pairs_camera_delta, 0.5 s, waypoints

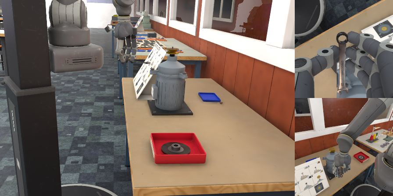R -110 -196 1396, 0 93 37, 41 -34 85, 7, tips 0 -19 175, 30 13 178, 0 12 178, -30 13 178. Base. Camera 488, 4 -95 -31

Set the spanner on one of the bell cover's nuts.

position x=-5 y=+26 z=+9 rotation rx=+0.2 ry=-2.3 rz=-0.7 grip=-7 thumb thumb_x=+0 thumb_y=+18 thumb_z=-7 index index_x=+0 index_y=-11 index_z=-4 middle middle_x=+0 middle_y=-9 middle_z=-4 ring ring_x=+0 ring_y=-10 ring_z=-4 | base forward=+0 left=+0 turn_left=-0.1
